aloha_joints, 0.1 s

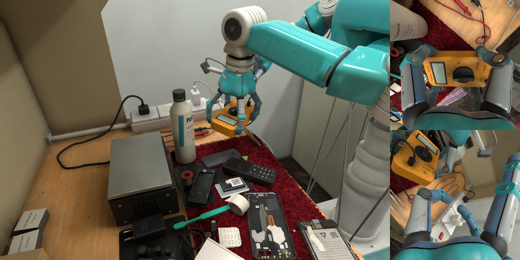R joints 47 36 -43 136 3 -89 132, 498 -112 159, 91 22 -34, 32 -91 25, 17, tips 0 -15 111, 96 0 108, 0 15 111, -97 0 108. L joints 86 18 -52 68 -107 98 -35, 542 4 106, 7 -10 -99, -13 -99 9, 94, tips 0 55 122, 53 0 123, 0 -52 123, -50 0 123. Torso joints 314. Camera 752 512 411, -18 -83 -52, -96 26 -7
[1.505, 0.312, -0.910, 1.180, -1.866, 1.715, -0.616, 0.75, 0.000, 0.055, 0.122, 0.053, 0.000, 0.123, 0.000, -0.052, 0.123, -0.050, 0.000, 0.123, 0.821, 0.629, -0.752, 2.377, 0.044, -1.546, 2.301, 0.13, 0.000, -0.015, 0.111, 0.096, 0.000, 0.108, 0.000, 0.015, 0.111, -0.097, 0.000, 0.108, 0.314]

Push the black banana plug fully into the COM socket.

[1.464, 0.376, -0.917, 1.269, -1.887, 1.745, -0.461, 0.63, 0.000, 0.026, 0.119, 0.016, 0.000, 0.116, 0.000, -0.013, 0.113, -0.010, 0.000, 0.112, 0.884, 0.626, -0.693, 2.350, 0.267, -1.647, 2.264, 0.13, 0.000, -0.015, 0.111, 0.097, 0.000, 0.109, 0.000, 0.015, 0.111, -0.096, 0.000, 0.108, 0.315]
